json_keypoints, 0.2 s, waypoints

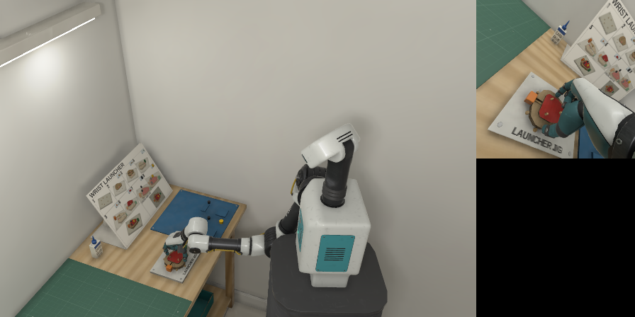R 520 -291 36, 0 -1 -100, 92 -38 1, 47, tips 16 4 124, 15 88 125, 6 44 73, -10 40 64, -22 41 57. Base. Camera 251 935 1450, 1 -80 -59, -100 -2 1
{"arm": {"points": [519.2, -290.0, 155.9, 488.6, -278.6, 35.6, 550.8, -304.3, 36.2], "thumb": [15.6, 3.7, 124.4], "index": [15.0, 88.0, 125.5], "middle": [6.1, 44.0, 73.1], "ring": [-9.8, 40.5, 64.3], "little": [-22.1, 40.7, 56.8]}, "base": [0.0, 0.0, 0.000]}

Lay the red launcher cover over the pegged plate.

{"arm": {"points": [519.4, -290.1, 155.7, 490.0, -279.3, 35.5, 549.6, -304.0, 36.0], "thumb": [14.6, 6.2, 124.4], "index": [15.0, 86.8, 125.5], "middle": [6.1, 43.8, 74.4], "ring": [-9.8, 40.4, 66.0], "little": [-21.1, 38.6, 59.2]}, "base": [0.0, 0.1, 0.000]}
